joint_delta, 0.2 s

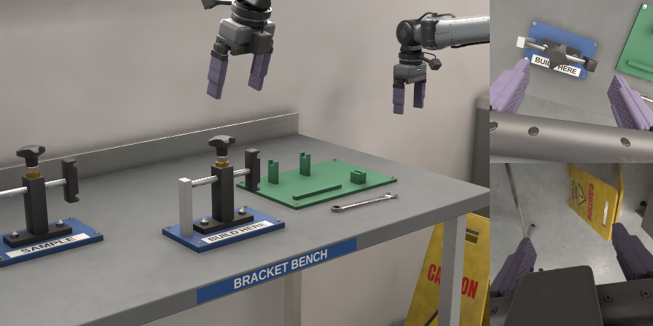R joints 23 4 9 63 1 -86 -10, 553 -335 57, 0 0 -100, 0 -100 0, 94. L joints 54 101 -74 108 -54 -1 -84, 360 577 276, 28 -1 -96, -3 -100 0, 94. Torso joints 660. Base. Camera -630 1628 557, 65 -70 -28, -74 -68 -1

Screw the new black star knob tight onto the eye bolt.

done
